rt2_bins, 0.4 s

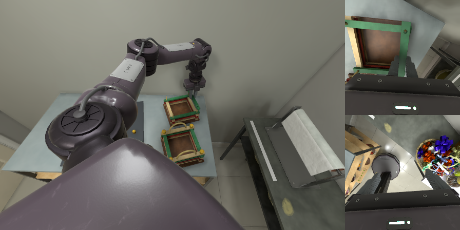R 380 -342 415, 0 0 -100, 0 -100 0, 110. L 573 435 121, 1 -1 -100, 92 -40 1, 16. Base. Head 50 52. Camera 103 59 696, 39 47 -79, 77 -64 0

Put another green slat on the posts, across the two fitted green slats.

0 129 128 128 128 128 128 0 129 128 118 129 129 126 255 128 128 128 128 128
